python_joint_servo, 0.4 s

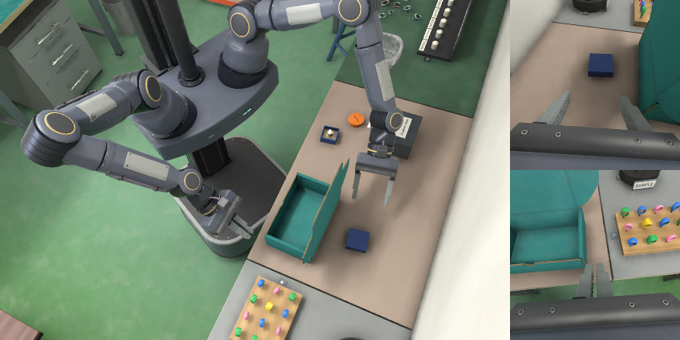R joints 40 41 36 124 33 -20 94, 499 -188 109, 61 28 -74, 41 -91 0, 6. L joints 15 59 0 84 67 32 45, 625 148 57, 46 -63 -63, -83 -55 -5, 76. Torso joints 578. Base. Camera 921 -351 1179, -45 24 -86, 62 78 -10
right.servo_j([0.707, 0.720, 0.625, 2.162, 0.575, -0.342, 1.642])
right.gripper.move(0.006)
left.servo_j([0.258, 1.027, 0.003, 1.471, 1.168, 0.550, 0.781])
left.gripper.move(0.076)
torso.move(0.578)
base.move(0.000, 0.000, 0.000)

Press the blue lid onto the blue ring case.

right.servo_j([0.708, 0.720, 0.626, 2.163, 0.574, -0.343, 1.642])
right.gripper.move(0.008)
left.servo_j([0.160, 1.122, 0.021, 1.359, 1.188, 0.514, 0.897])
